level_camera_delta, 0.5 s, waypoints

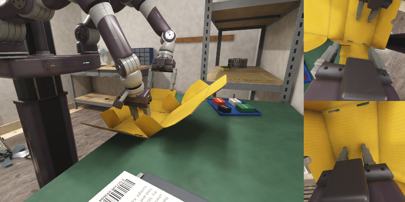R -44 247 584, 14 94 32, 92 0 -40, 44. L 34 148 694, -18 92 -35, -92 -4 38, 93. Base. Camera 1126, -1 29 96, 100 2 0

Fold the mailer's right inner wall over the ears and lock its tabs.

R498509502501499501501 L486521502500499501500 B500500500
